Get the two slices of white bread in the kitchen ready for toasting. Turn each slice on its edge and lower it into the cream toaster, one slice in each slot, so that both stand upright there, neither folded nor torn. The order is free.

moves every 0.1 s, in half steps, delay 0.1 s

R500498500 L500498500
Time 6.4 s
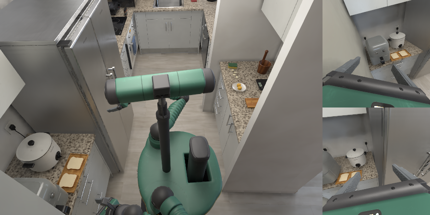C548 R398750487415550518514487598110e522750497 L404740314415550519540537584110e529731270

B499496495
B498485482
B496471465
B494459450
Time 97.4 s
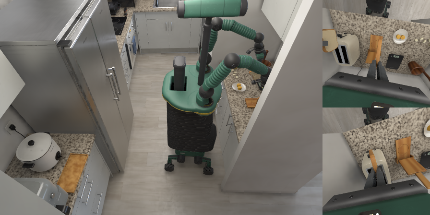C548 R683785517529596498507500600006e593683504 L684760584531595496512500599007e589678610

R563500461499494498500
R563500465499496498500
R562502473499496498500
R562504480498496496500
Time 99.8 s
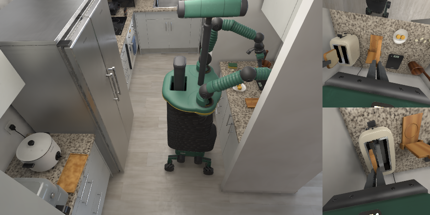C548 R716789506531595499502501600006e620702495 L684760584531595496512500599007e589678610

R498526496500502500500
R497528499
R498530501
R496534500
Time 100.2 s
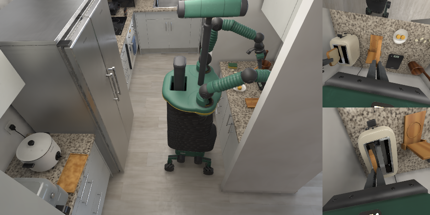C548 R716796505531595499503500600006e622705494 L684760584531595496512500599007e589678610

R497538499
R497538499
R497538499
R498532501
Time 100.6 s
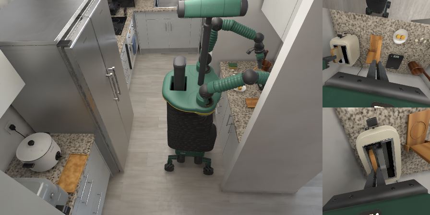C548 R716804505531595499503500600006e623707494 L684760584531595496512500599007e589678610

R498526501
R497520499
R496512500500500500522
R496504502
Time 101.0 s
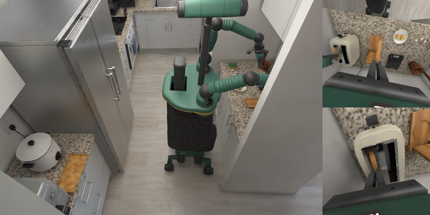C548 R716810505531595499503500600014e625710494 L684760584531595496512500599007e589678610

hold
hold
hold
hold
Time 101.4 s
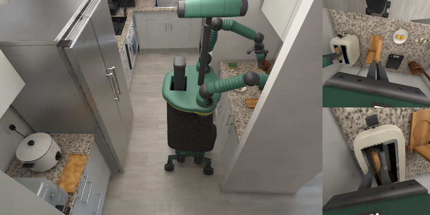C548 R716810505531595499503500600028e626710494 L684760584531595496512500599007e589678610

hold
R496490500
R493484499
R491474500
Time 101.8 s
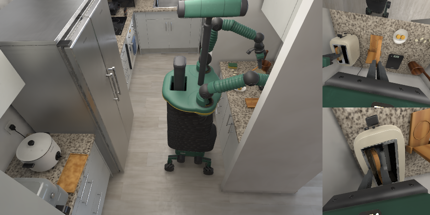C548 R715809505531595499503500600028e625709494 L684760584531595496512500599007e589678610

R487466501
R480458502
R471452502
R455454504501502502500
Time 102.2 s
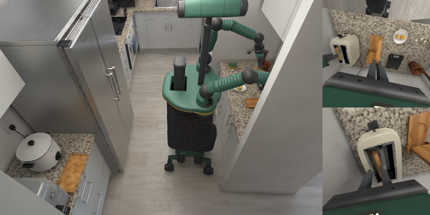C548 R712802505531595499503500600028e620703494 L684760584531595496512500599007e589678610

R437460505500502504500
R419466506499502507500
R405470509500502509500e441454500
R396472509501504511500
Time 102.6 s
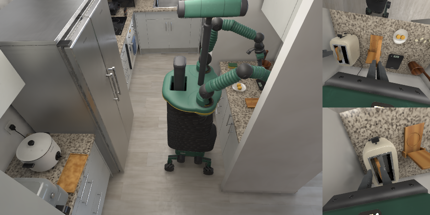C548 R696795506528596498505500600028e609693495 L684760584531595496512500599007e589678610

R397476508501504511500
R433484507
R472492504
R494498501
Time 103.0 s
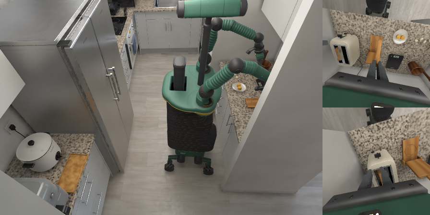C548 R683791508524597498506500600028e599687497 L683760584531595496512500599007e589678610

R470494503500502504500 L502498495
R428482505502502508500 L501498486
R397472508500504509500 L500500470499498498500
R385472511500504509500 L501502456
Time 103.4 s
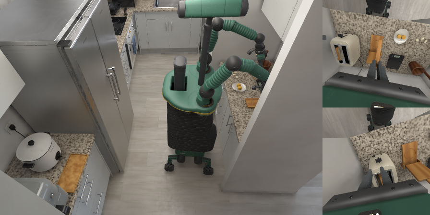C548 R674790508520598499508500600028e594684499 L685760581530595496512500599007e590678609

R387474510500504509500 L507504442500498496500e531508490
R390474508501504511500 L513508429500498496500
R399478499501502511500 L518510424500496496500
R404484487501502511500 L518510420
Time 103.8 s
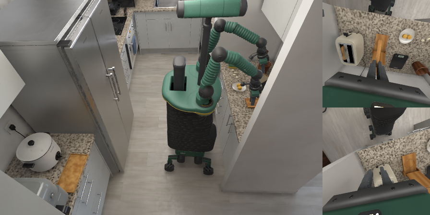C548 R649784510514599498511500599028e572677518 L687762566533594497510499600007e598680606

R412490468501502511500 L516508421498498496500
R419494453501502511500 L514508422498498496500
R429498437500500509500 L512508423500498496500
R435502426499500507500 L514510422499496494500
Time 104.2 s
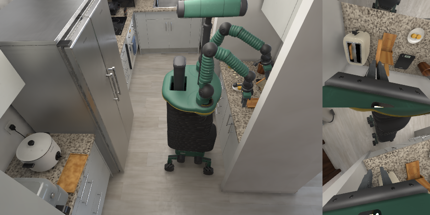C548 R632783501508600499512500599028e563678528 L690765550535594498508499600007e606684598

R442504427501500506500 L516510421
R451504436501500506500 L515508423500498496500
R462502452498500505500 L518508429500498496500
R474500469 L522510436498498496500
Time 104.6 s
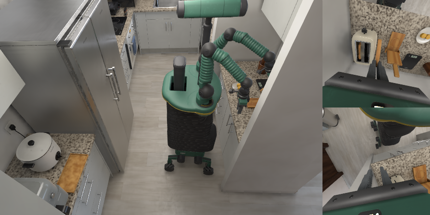C548 R623784489505600500512499599028e562678527 L693767535537593499506499600007e612689591

R483498486499500503500 L528514448497498495500
R492498498 L535516460499496494500e539540472
L545516473499496494500
L552518483
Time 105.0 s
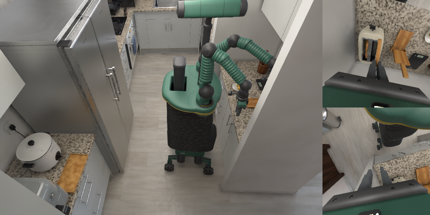C548 R620785486504600500512499599028e563678526 L700771524540592500503499600007e619697583

L553520485497498495500
L553520485499496494500
L548518487
L542514489500498496500
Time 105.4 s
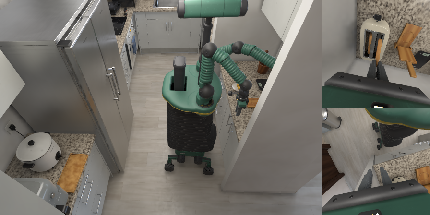C548 R621785486504600500512500599028e563677526 L712776520542591500501499600007e627707577

L530510493e523542487
L520506496498500496500e518530495
L510500501e511518499
L502498504e504508500
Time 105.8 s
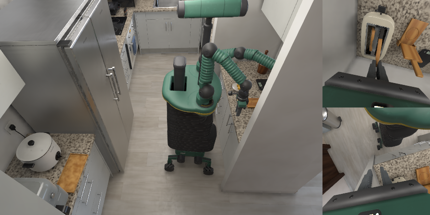C548 R621785486504600500512500599028e563677526 L718779518543590500500500600007e632716573

hold
hold
hold
hold
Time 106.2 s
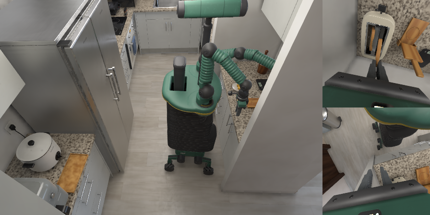C548 R620785486504600500512500599028e563678526 L718779518544590500500500600007e632717573

hold
L497494504
R498496505 L497494506
hold
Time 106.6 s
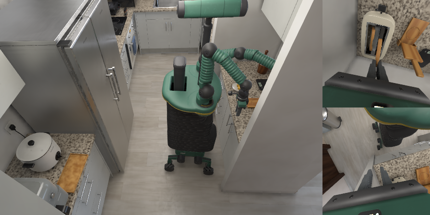C548 R621785486504600500512500599028e563678526 L718778518544590500500500600007e632717573

hold
hold
hold
hold
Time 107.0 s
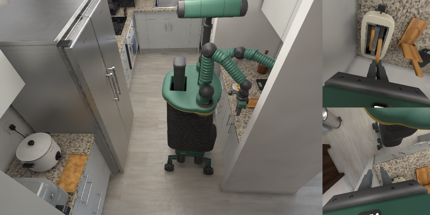C548 R621785486504600500512500599028e563678526 L718778519544590500500500600007e632716574

hold
hold
Le513508511
Le519512514
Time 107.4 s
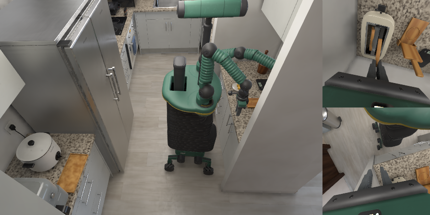C548 R621785486504600500512500599028e563678526 L718778519544590500500500600007e633717575

Le518514513
Le515514510
L496498502e516512512
L496504505500502500500
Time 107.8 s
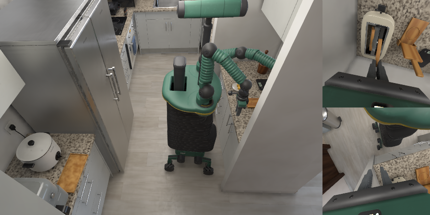C548 R621785486504600500512500599028e563678527 L718778519544590500500500600007e635718577

R496498502 L494512506499504498500
L493520504499506498500
L492524507501506497500
L494526506500504496500
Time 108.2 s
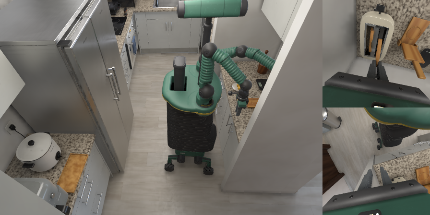C548 R621785486504600500512500599028e563677526 L717783519545590499504500600007e637717581

L495526503499500494500
L495528503500500491500
L492530502500500488500
L490530503499500485500
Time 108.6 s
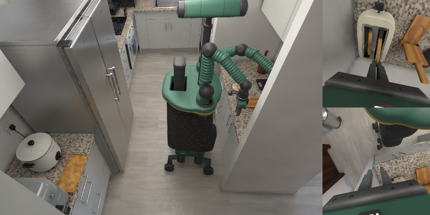C548 R621785486504600500512500599028e563677526 L717789519549587498504500600007e636716582

L490528503498500480500
L489528504500500479500
L488526502500500479500
L488526502498500480500
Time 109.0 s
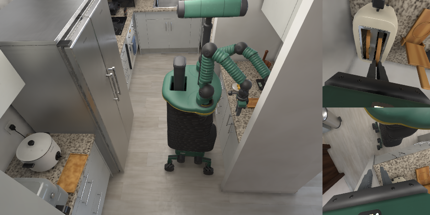C548 R621785486504600500512500599028e563677526 L715795520560580498504500600007e633712581

L488524502498500480500
L488518502499500485500
L492508502499500489500
L496502502
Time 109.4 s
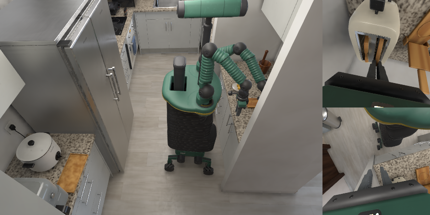C548 R621785486504600500512500599028e563677526 L713801519570571497504500600007e629710577

hold
hold
hold
L497496504
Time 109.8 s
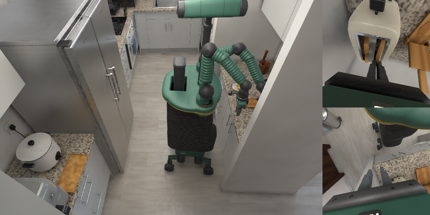C548 R621785486504600500512500599028e563677526 L713801519571571497504500600007e629710577

L500494504
L508492502500496500500
L515492503500494500500
L520494503
L523498504
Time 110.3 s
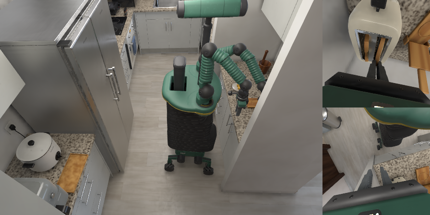C548 R621785486504600500512500599028e563677526 L716800519570571499501500600007e630712576

L518502504
L509504504499500498500
L496504502500500496500
L485504501500500496500
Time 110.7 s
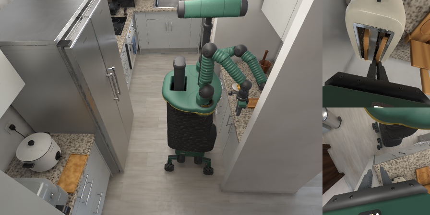C548 R621785486504600500512500599028e563677526 L719801520571571499501500600007e631713576

L474504503501500493500e495496498
L467504502500500491500e496496502
L462508501499500487500e497498499
L460510502499500487500e498500496
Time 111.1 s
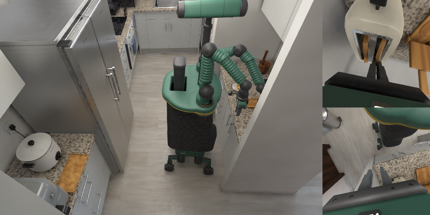C548 R621785486504600500512500599028e563678526 L714803519575567499501500600007e630712575

L458514503499500487500e502506495
L462516501499500487500e505512493
L467516502499500487500e505514488
L474514503500500488500e506516490
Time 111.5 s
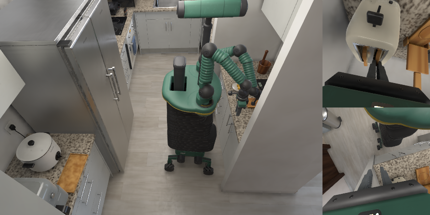C548 R621785486504600500512500599028e563677526 L706806519581559499501500600007e630714574

L481510503501500493500
L488506502500498496500
hold
hold
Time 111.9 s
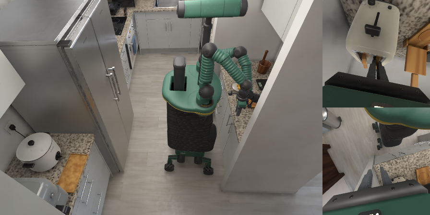C548 R621785486504600500512500599028e563677526 L703809519584555499501500600007e631715573

hold
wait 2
L497496504500500500521
hold
hold
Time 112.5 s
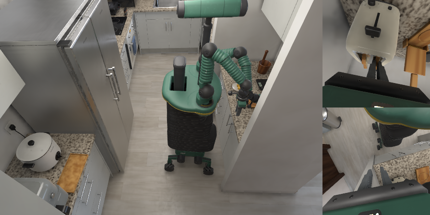C548 R621785486504600500512500599028e563677526 L703809519584554499501500600019e630715573

L498496501
hold
L494494501e503500505
L490488503e505498509
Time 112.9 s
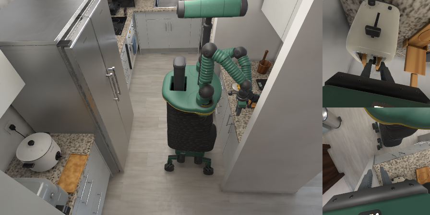C548 R621785486504600500512500599028e563678526 L703809519584555499501500600028e631715573

L486480503
L480474504
L470466507500500504500
L462458514500500509500
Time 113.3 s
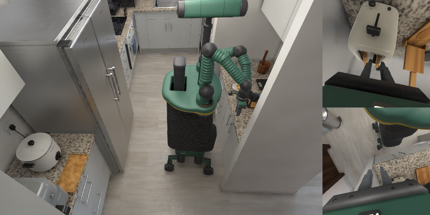C548 R621785486504600500512500599028e563677526 L700806519584555499501500600028e630713574

L457454526500500516500
L453452535500500521500
L449448544499498528500
L446446550499498532500
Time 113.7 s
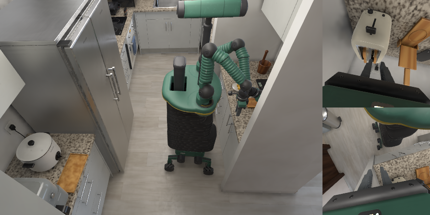C548 R621785486504600500512500599028e563677526 L692797524578563499501500600028e625702582

L445444553500498534500
L446446550500498534500
L451452543501498531500e467466557
L460462536500498525500
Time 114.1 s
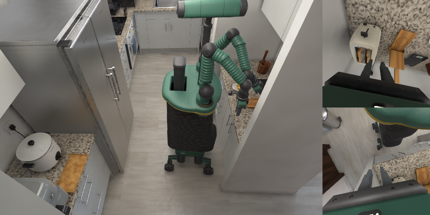C548 R621785486504600500512500599028e563677526 L681786534562579500500500600028e616689595

L473474526501498518500
L482482517500498512500
hold
hold
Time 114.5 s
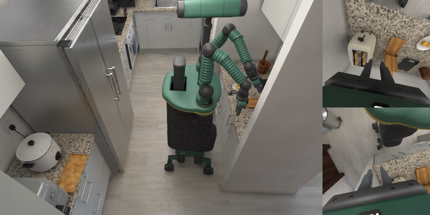C548 R621785486504600500512500599028e563678526 L675780539551586500499500600028e611686602

L499498503501500502500
hold
hold
hold
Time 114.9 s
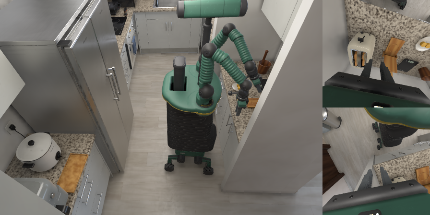C548 R621785486504600500512500599028e563678526 L675780539550587500499500600028e611686603

L496496502
hold
hold
hold
hold
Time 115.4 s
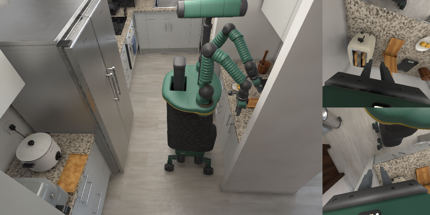C548 R621785486504600500512500599028e563678526 L675780539550587500499500600028e611686603

hold
hold
hold
hold
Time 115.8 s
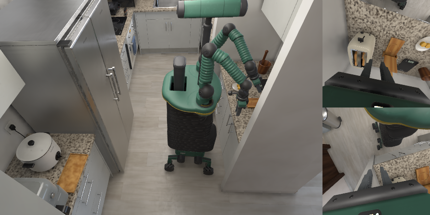C548 R621785486504600500512500599028e563678526 L675780539550587500499500600028e611686603

hold
hold
hold
hold
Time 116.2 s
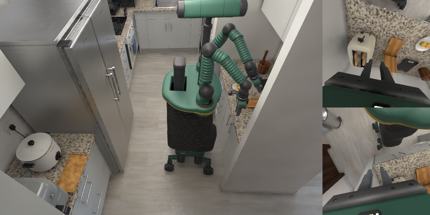C548 R621785486504600500512500599028e563678526 L675780539550587500499500600028e611686603

done
